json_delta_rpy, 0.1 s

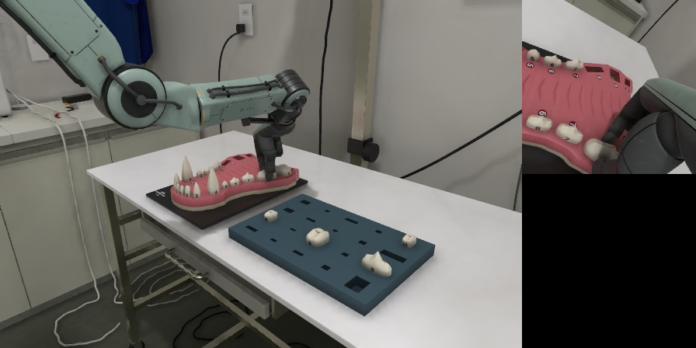R 655 156 822, 0 0 -100, 28 96 0, 11, tips 20 35 148, 21 76 150, 8 54 76, -13 51 67. Camera 138 -660 1209, 48 79 -38, 85 -53 -3

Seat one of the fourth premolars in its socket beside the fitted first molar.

{"arm": {"grip": 0.11, "thumb": {"thumb_x": 0.0, "thumb_y": -1.8, "thumb_z": 0.1}, "index": {"index_x": -0.6, "index_y": 2.7, "index_z": 0.1}}}
